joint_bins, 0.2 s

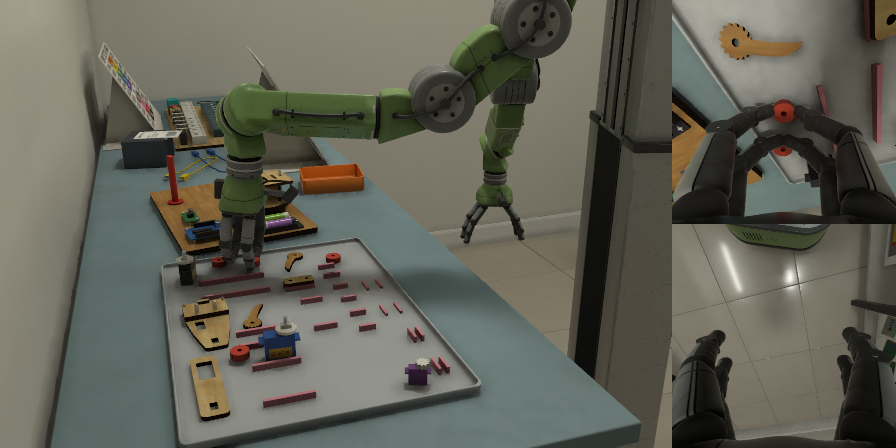R joints 92 -14 25 45 162 66 62, 71 -458 601, 0 0 -100, 99 13 0, 126, tips 18 -74 147, 18 74 147, -18 74 147, -18 -74 147. L joints 4 20 18 56 146 107 47, 602 231 843, 10 0 -99, 8 100 0, 18, tips 19 17 146, 18 -18 147, -18 -6 142, -18 6 142. Torso joints 789. Base. Camera 354 1297 1314, 7 -93 -36, -100 -7 -3

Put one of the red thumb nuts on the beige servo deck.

128 128 128 128 128 128 128 255 128 128 128 128 128 128 128 128 128 128 128 128 128 127 132 130 125 134 125 7 128 128 128 129 127 128 128 127 129 128 129 128 128 128 128 128
